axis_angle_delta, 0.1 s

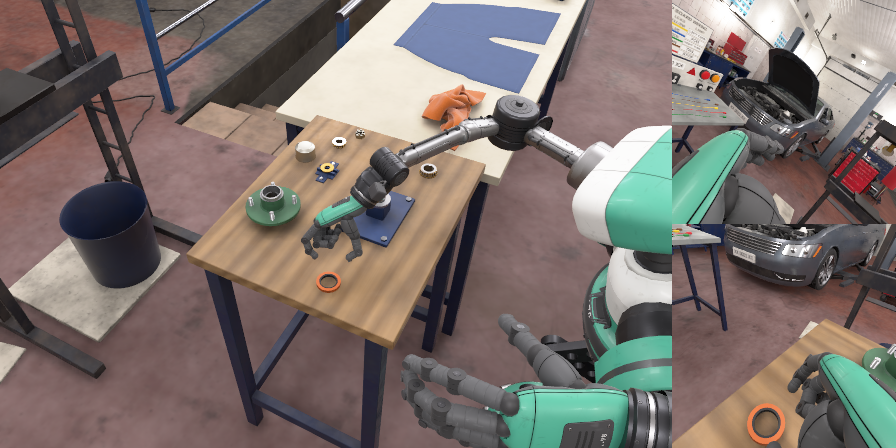R 646 -37 907, -7 47 -88, 99 15 0, 36, tips 15 11 112, 15 82 113, 6 44 75, -10 40 66, -21 39 59. L 401 382 1323, 73 -64 -25, -68 -71 -17, 96, tips 15 12 123, 21 -106 124, 4 -106 125, -13 -107 122, -28 -104 102. Base. Camera 440 675 1763, 19 -68 -71, -97 -25 -1

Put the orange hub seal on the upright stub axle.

right position: 0.0 0.1 0.1; rotation: 0.25 -0.47 -0.85 0.2; gripper: 3.7; thumb: 0.0 -0.1 0.0; index: 0.0 0.0 0.0; middle: 0.0 0.0 0.0; ring: -0.1 0.0 0.0; little: 0.0 0.0 0.0
left position: 0.0 0.0 0.0
base: 0.0 0.0 0.0
